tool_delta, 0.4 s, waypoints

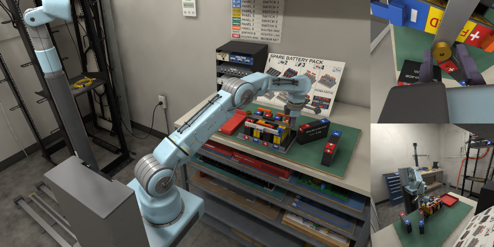R 426 704 1014, 0 100 0, 13 0 99, 36. Base. Camera 836, -5 54 84, 100 9 0

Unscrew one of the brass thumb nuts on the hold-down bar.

R509500501500500560500 B500500500
